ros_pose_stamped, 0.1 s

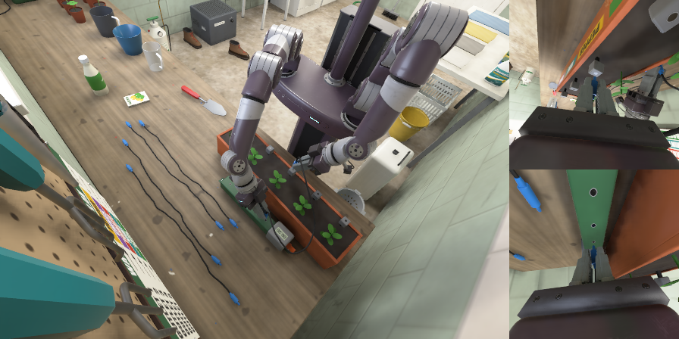R 518 174 965, -8 59 -80, -99 -13 0, 13. L 340 154 1062, 20 -54 -82, 94 34 0, 12. Base. Camera 800 309 1700, -44 -32 -84, -70 70 10
right_pose: {position: {x: 0.5176, y: 0.1739, z: 0.9645}, orientation: {x: -0.713, y: 0.626, z: 0.239, w: 0.206}}
right_gripper: {position: 0.0125}
left_pose: {position: {x: 0.3399, y: 0.1538, z: 1.0621}, orientation: {x: 0.547, y: 0.782, z: -0.170, w: 0.247}}
left_gripper: {position: 0.0125}
base: {forward: 0.0000, left: 0.0000, turn_left: 0.000}

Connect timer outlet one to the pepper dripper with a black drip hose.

right_pose: {position: {x: 0.5174, y: 0.1738, z: 0.9648}, orientation: {x: -0.713, y: 0.626, z: 0.239, w: 0.207}}
right_gripper: {position: 0.0005}
left_pose: {position: {x: 0.3400, y: 0.1539, z: 1.0621}, orientation: {x: 0.547, y: 0.782, z: -0.170, w: 0.247}}
left_gripper: {position: 0.0004}
base: {forward: 0.0000, left: -0.0001, turn_left: -0.001}
